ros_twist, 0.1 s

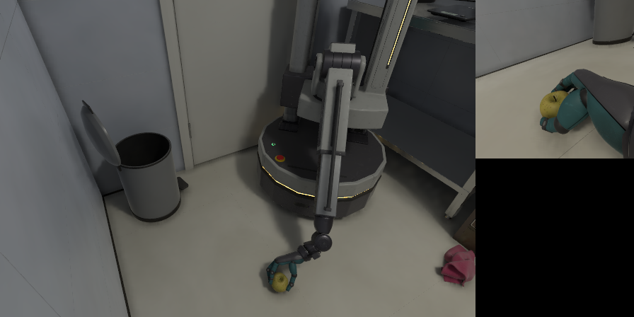R 667 -64 39, 77 -8 -63, -4 -100 8, 52, tips 16 11 123, 21 77 123, 4 80 123, -13 76 119, -28 76 107. Camera 1228 -55 1095, -74 -23 -64, -30 96 0

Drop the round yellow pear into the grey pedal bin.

twist: {linear: {x: -0.003, y: -0.023, z: 0.132}, angular: {x: -0.17, y: -0.06, z: 0.09}}
gripper: {position: 0.036}
thumb: {thumb_x: 0.000, thumb_y: 0.000, thumb_z: 0.000}
index: {index_x: 0.000, index_y: 0.000, index_z: 0.000}
middle: {middle_x: 0.000, middle_y: 0.000, middle_z: 0.000}
ring: {ring_x: 0.000, ring_y: 0.000, ring_z: 0.000}
little: {little_x: 0.000, little_y: -0.015, little_z: 0.000}
